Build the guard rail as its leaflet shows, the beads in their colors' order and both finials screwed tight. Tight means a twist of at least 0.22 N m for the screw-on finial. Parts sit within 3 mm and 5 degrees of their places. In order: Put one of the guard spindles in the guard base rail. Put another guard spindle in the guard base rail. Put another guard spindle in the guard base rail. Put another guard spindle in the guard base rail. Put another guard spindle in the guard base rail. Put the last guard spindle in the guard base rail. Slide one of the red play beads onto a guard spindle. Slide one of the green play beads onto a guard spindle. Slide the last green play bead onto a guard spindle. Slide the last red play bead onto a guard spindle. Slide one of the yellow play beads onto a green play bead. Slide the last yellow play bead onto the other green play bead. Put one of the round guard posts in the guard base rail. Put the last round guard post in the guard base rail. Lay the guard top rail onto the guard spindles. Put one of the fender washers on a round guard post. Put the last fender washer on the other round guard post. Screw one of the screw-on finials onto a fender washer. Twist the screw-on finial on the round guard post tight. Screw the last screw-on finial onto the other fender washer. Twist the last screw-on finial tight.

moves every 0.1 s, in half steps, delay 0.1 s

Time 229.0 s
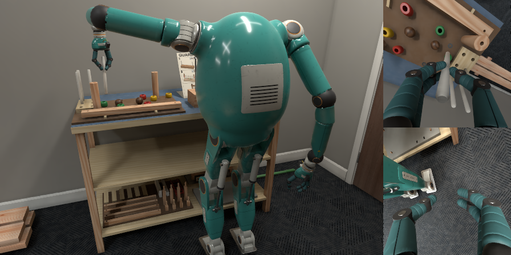C522 R635708545478595524598521506039t500471645i512528647m488528647e641579523 L393552602499600500423499436005t500511645i512490646m488489647e413495530

L614496557501518498500m500509496
L616496557501520498500
L617496554499522498500
L619496552499524498500e502506557
L618498548499526498500
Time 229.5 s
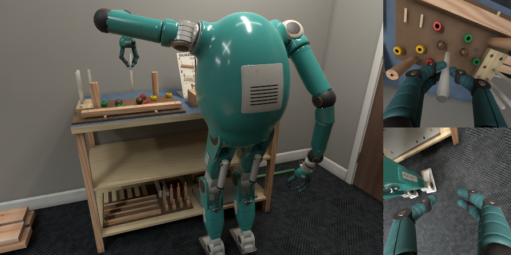C522 R635708545478595524598521506039t500471645i512528647m488528647e641579524 L422552616499600500413500451005t500511645i512490646m488489647e413498542

L619496546499526498500
L621498543499524498500
L622496539500524500500
L623496536500526500500
L624496534501524498500e532504585
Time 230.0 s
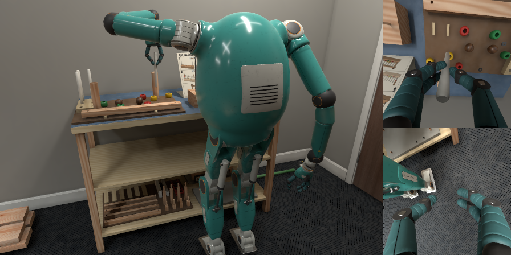C522 R635708545478595524598521506039t500471645i512528647m488528647e641579524 L455551627499600500404499473005t500511645i512491646m488489647e417502563

L625496528501524498500e540500585
L624496526500524500500e550502588
L626496523500524500500e558502588
L627498521499524498500
L626496517499526498500
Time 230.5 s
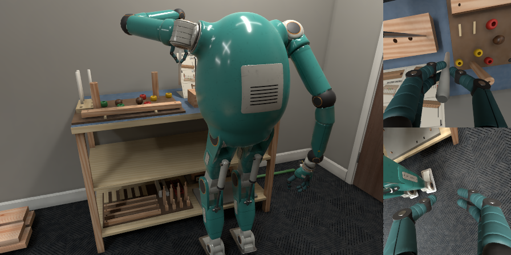C522 R635708545478595524598521506039t500471645i512528647m488528647e641579524 L489550633500600500400500495005t500511645i512491646m488489647e432502587

L627496512500524500500
L627496511502520499500
L629496510501518498500
L628498508499516498500e599490557
L628498508500516500500
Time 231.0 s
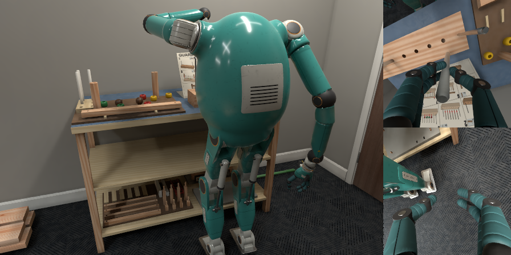C522 R635708545478595524598521506039t500471645i512528647m488528647e641579524 L524549636500600500401500514005t500511645i512491646m488489647e457501606

L628498508502518499500
L628502508501520498500
L622504508499522498500
L616506507500526500500
L590512506502530499500
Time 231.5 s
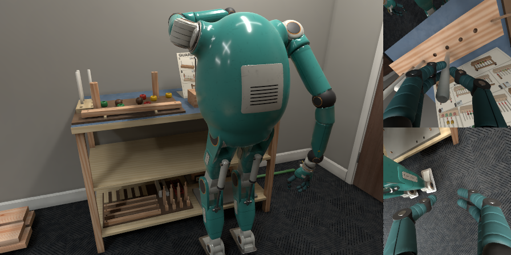C522 R635708545478595524598521506039t500471645i512528647m488528647e641579524 L560550638499600500407499536005t500511645i512491646m488489647e488500614

L561516503501530498500
L528518503501518498500
L509516502
L500512500500502500500
hold
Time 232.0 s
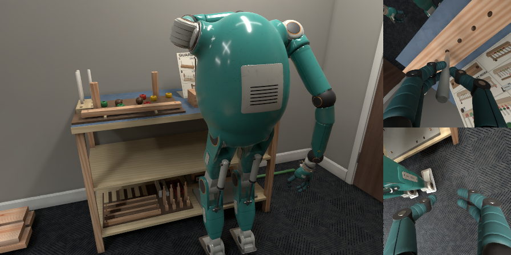C522 R635708545478595524598521506039t500471645i512528647m488528647e641579524 L566554639500600500412500547005t500511645i512491646m488489647e496503614

hold
hold
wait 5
L500502500
L499508498
L501510496
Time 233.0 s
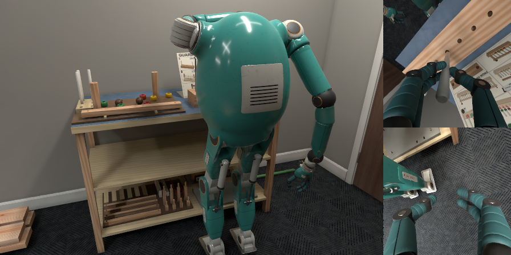C522 R635708545478595524598521506039t500471645i512528647m488528647e641579524 L566554639500600500412500547005t500511645i512491646m488489647e496503614

L501510496e496498501
L501510496
L499512498
L500512500
L498512501499500498500
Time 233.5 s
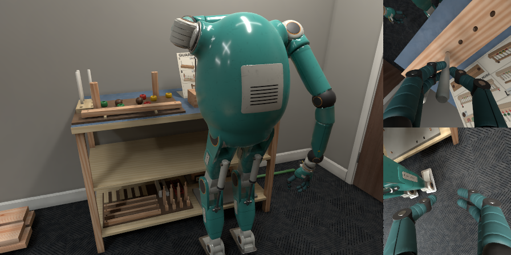C522 R635708545478595524598521506039t500471645i512528647m488528647e641579523 L566557638500600500412500547005t500511645i512491646m488489647e495504615

L498510501
L496510501499500498500
L496510501499500496500i500505498m500510496
L494510502
L496510501501500496500
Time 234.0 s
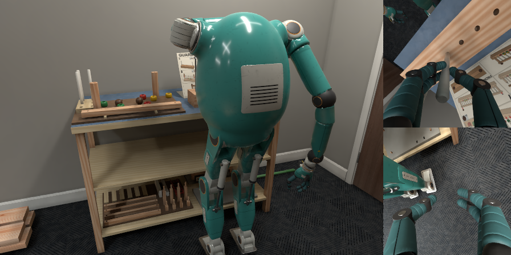C522 R635708545478595524598521506039t500471645i512528647m488528647e641579524 L565560638502600499412502547005t500511645i512491646m488489647e493506615

L498512501
L498512501499500498500
L498512501
L498510501
L500508500
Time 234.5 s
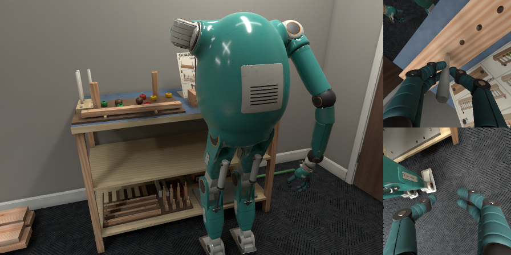C522 R635708545478595524598521506039t500471645i512528647m488528647e641579523 L564563638504600500412504547004t500511645i512491646m488489647e491508615

hold
hold
L500500500
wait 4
Lt500494498i500503499m500506498
L500502500t500499500i500501500m500501500
L500504500t500501500i500499500m500499500
Lt500503500i500497500m500497500
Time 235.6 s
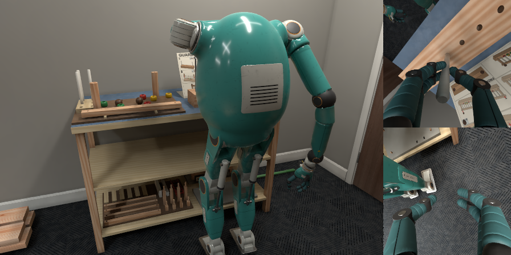C522 R635708545478595524598521506039t500471645i512528647m488528647e641579523 L564563638504600500412504547006t500513646i512490647m488488647e491509615

Lt500504500i500496500m500496500
Lt500507500i500491500m500492500
Lt500509500i500488500m500490500
Li500491500m500492500
Lm500496500
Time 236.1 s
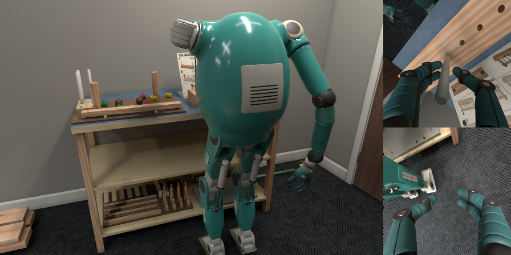C522 R635708545478595524598521506039t500471645i512528647m488528647e641579523 L564564638504600500412504547026t500522646i512479647m488479647e491509615

hold
hold
hold
L500492500
L500478500
